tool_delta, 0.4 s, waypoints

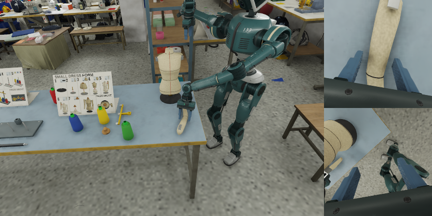R 162 483 1398, 0 100 0, 47 0 88, 70. L 103 871 948, -12 94 -32, -94 0 35, 55. Base. Camera 906, -3 63 77, 100 5 0

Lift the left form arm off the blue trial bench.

L500501515500500500500 B500500500
